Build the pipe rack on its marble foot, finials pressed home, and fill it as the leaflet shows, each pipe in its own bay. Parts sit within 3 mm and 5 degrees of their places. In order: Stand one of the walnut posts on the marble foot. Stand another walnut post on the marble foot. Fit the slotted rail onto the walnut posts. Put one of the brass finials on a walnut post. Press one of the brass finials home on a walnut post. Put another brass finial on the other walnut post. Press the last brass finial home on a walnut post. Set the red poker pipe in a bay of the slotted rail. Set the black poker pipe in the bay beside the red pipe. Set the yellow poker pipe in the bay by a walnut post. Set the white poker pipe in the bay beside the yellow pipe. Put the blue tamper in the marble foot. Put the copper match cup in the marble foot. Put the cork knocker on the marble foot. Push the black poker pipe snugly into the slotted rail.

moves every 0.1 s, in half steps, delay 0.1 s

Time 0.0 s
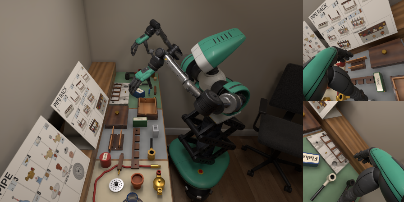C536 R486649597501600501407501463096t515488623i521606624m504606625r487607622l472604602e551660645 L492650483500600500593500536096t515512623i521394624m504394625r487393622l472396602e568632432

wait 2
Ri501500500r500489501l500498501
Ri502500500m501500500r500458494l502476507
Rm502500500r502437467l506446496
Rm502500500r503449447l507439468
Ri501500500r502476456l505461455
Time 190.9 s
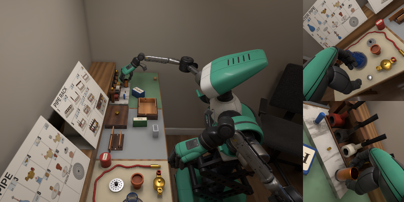C536 R459700582486597520416498447026t515526624i524567626m507566625r490543556l478542551e568657579 L534652365501600500600499505031t515476624i523430625m506430625r490459566l479461559e616655330

R500510500
R502510499
R502510499
R500510500
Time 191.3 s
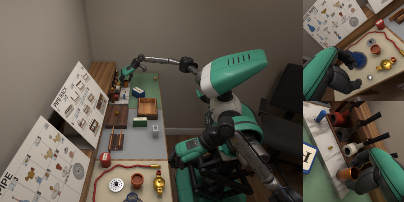C536 R459703582486597520416498447026t515526624i524567626m507566625r490543556l478542551e568657579 L534652365501600500600499505031t515476624i523430625m506430625r490459566l479461559e616655330

R500510500
R500510500
R500510500
R500508500
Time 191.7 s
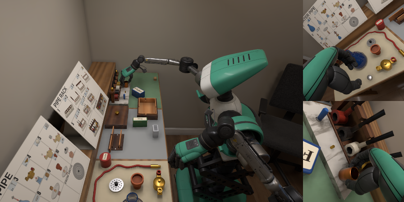C536 R459705582486597520416498447026t515526624i524567626m507566625r490543556l478542551e568658579 L534652365501600500600499505031t515476624i523430625m506430625r490459566l479461559e616655330

hold
R502502499
hold
hold
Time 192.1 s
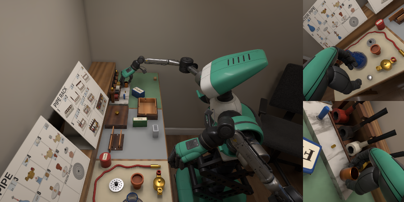C536 R459706582485597520416498447026t515526624i524567626m507566625r490543556l478542551e568658579 L534652365501600500600499505031t515476624i523430625m506430625r490459566l479461559e616655330

Rt503514497i498491498
hold
Rt502511497i499494498m499495498
Rt500504499i500498499m500499499
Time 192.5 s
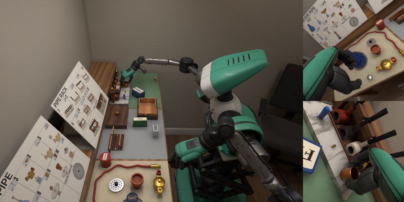C536 R459706582485597520416498447026t516525624i524567626m506565625r490543556l478542551e568658579 L534652365501600500600499505031t515476624i523430625m506430625r490459566l479461559e616655330

Rt499500500i501501500m500501500
Rt500499500i500501500m501502500
Rt500498500i500502500m500502500
R501500502t500498500i500502500m500502500
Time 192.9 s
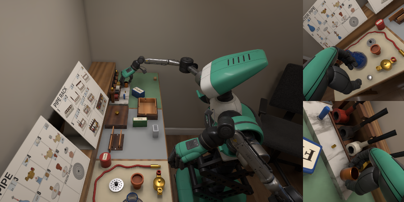C536 R459706582486597520416498447030t515524624i524569625m507568625r490543556l478542551e568658579 L534652365501600500600499505031t515476624i523430625m506430625r490459566l479461559e616655330

Rt500495500i500506500m500507500r500499501l500499501
Rt500494500i500507500m500508500r500499502l500500503
Rt500496500m500506500r500498506l500499504
Rt500498500i499502500r500499504l501497504
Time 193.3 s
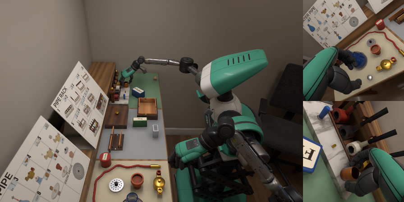C536 R459706582486597520416498447042t515518624i524576625m507575625r490542558l478541554e568658580 L534652365501600500600499505031t515476624i523430625m506430625r490459566l479461559e616655330

Rr500499507l501498505
R500492500
R500480500499500498500m500502500
R503458501r500500502l500500501
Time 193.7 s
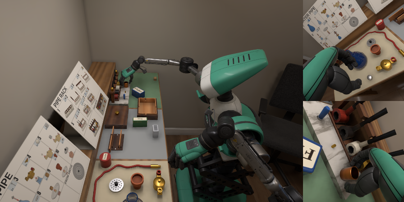C536 R459704583486597520416498446043t515518624i523576625m507576625r490541565l479539559e568658579 L534652365501600500600499505031t515476624i523430625m506430625r490459566l479461559e616655330

R508442505497502499500m500501500
R525436517496504498500m500499500
R544444531495504496500
R566464546492506495500l501500501
